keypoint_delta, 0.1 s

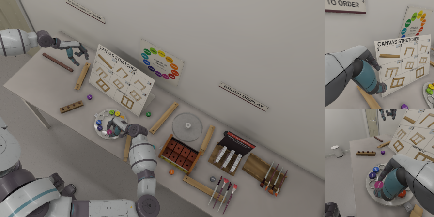R -170 1624 579, -55 81 -19, -35 -1 94, 14, tips 21 33 154, 23 81 155, 9 54 84. L -369 1460 990, 43 81 -41, -69 0 -72, 31, tips 21 -23 154, 22 -93 155, 9 -54 93. Base. Camera 1682, 9 90 42, 99 -10 0

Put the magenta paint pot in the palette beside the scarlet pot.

R500503499495500513505500486t500506499i501494499m500500500 L500500500504500503497500496t500500500i500500500m500500500 B500500500
